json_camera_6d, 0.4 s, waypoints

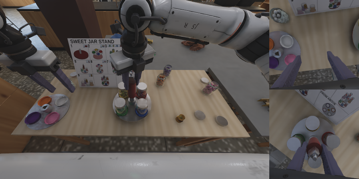R -14 -23 397, -6 52 85, 86 -41 31, 39. L -315 -2 388, 0 60 80, 100 0 0, 76. Base. Head 0 53. Camera 496, 0 -60 -80
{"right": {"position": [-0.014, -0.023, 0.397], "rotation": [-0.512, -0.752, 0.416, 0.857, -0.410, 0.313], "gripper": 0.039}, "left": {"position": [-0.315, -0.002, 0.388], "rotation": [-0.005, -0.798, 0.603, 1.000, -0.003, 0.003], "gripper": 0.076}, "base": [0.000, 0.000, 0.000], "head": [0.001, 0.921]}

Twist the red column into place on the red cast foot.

{"right": {"position": [-0.015, -0.021, 0.400], "rotation": [-0.512, -0.752, 0.416, 0.857, -0.410, 0.313], "gripper": 0.029}, "left": {"position": [-0.314, -0.002, 0.387], "rotation": [-0.005, -0.798, 0.603, 1.000, -0.003, 0.003], "gripper": 0.076}, "base": [0.000, 0.000, 0.000], "head": [0.000, 0.921]}
